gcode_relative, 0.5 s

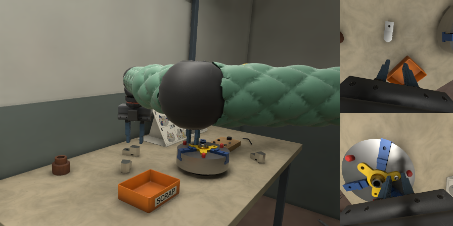R 769 94 104, 0 -1 -100, 100 -2 0, 26. L 850 351 151, 0 0 -100, -87 -50 0, 35. Base. Camera 208 1048 451, 57 -80 -21, -81 -59 5

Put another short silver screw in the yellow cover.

T1 G91 G1 X-0.6 Y-0.7 Z6.8 A0.0 B0.0 C0.0 S20.5
T2 G91 G1 X0.3 Y0.3 Z-0.4
